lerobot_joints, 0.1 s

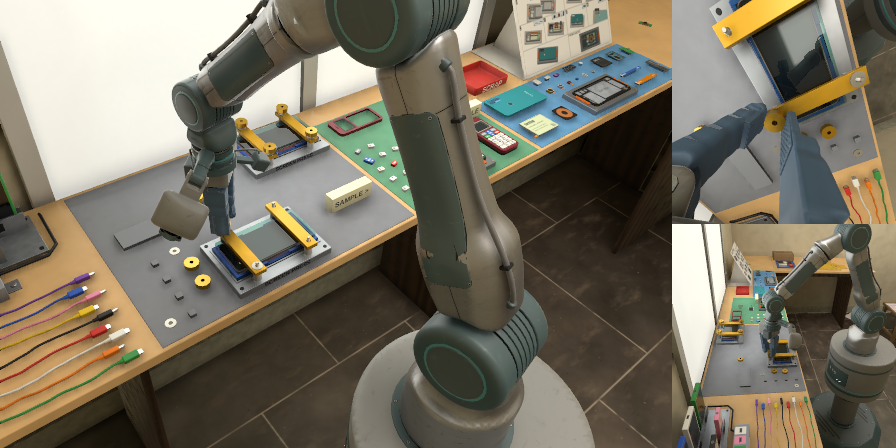R joints 12 21 113 0 46 -35, 498 -100 61, -1 0 -100, -40 92 0, 23. Torso joints 38. Base. Camera 22 474 760, 30 -67 -68, -88 -47 6
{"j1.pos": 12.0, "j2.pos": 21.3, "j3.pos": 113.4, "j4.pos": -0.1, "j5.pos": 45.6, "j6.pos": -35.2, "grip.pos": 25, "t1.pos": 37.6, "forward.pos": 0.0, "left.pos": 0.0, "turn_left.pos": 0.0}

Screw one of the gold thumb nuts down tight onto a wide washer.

{"j1.pos": 11.8, "j2.pos": 21.8, "j3.pos": 112.8, "j4.pos": 0.2, "j5.pos": 45.2, "j6.pos": -5.9, "grip.pos": 16, "t1.pos": 37.6, "forward.pos": 0.0, "left.pos": 0.0, "turn_left.pos": 0.0}
